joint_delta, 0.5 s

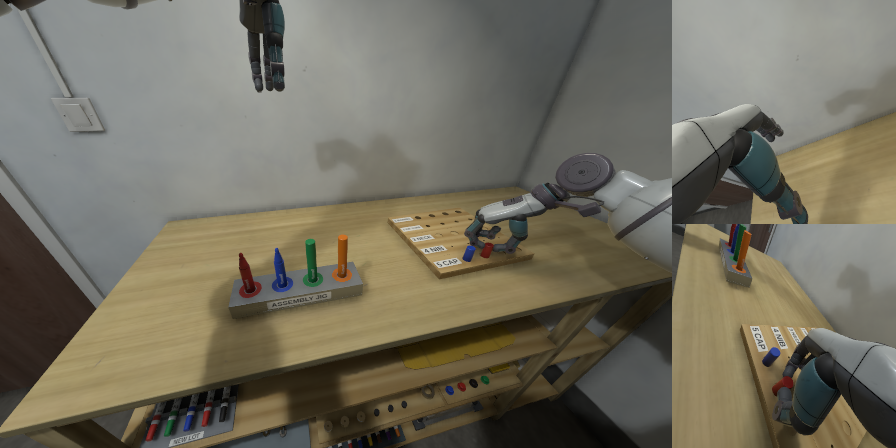R joints -8 72 57 106 102 -75 -35, 537 -624 884, -1 0 -100, 81 58 0, 6, tips 24 37 133, 27 74 135, 9 54 87. L joints 148 6 -71 69 70 -100 58, 819 -144 1276, 0 0 -100, -100 0 0, 119, tips 22 14 152, 30 -130 154, 6 -130 154. Torso joints 290. Base. Camera 257 -37 1263, 78 -35 -52, -41 -91 0

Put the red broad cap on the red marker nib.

R511509518504505477519494t501504499i501495498m500500493 B500500500
